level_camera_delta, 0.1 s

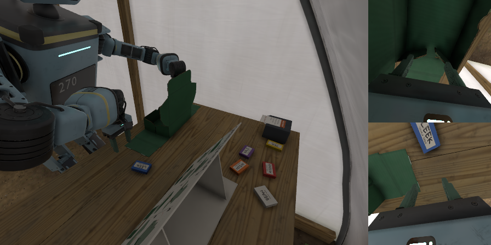R -250 472 534, 0 100 0, -48 0 -88, 60. L -31 463 892, 0 100 0, -87 0 50, 78. Base. Camera 544, 1 56 83, 100 -1 0

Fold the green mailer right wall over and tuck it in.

R511519494500500500490 L499519500499500501501 B500500500
